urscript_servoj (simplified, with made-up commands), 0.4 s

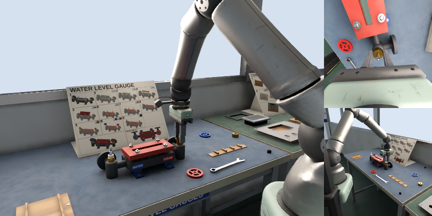R joints 20 37 -39 108 31 46 76, 356 -377 933, 0 0 -100, 47 -88 0, 29. Torso joints 545. Camera 321 472 1262, 12 -96 -24, -99 -12 0
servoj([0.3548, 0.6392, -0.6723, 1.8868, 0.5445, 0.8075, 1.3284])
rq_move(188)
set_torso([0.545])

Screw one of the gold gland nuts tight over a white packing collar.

servoj([0.3529, 0.6401, -0.6748, 1.8867, 0.5466, 0.8086, 1.3367])
rq_move(153)
